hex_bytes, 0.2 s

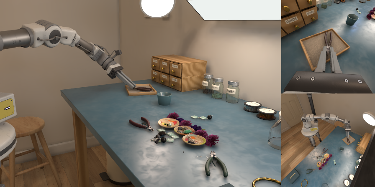R -41 303 1211, 73 59 -35, -44 0 -90, 10. Camera 329, 0 27 96, 100 1 0

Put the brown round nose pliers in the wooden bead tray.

7E680B80B80A7FF7F8B03
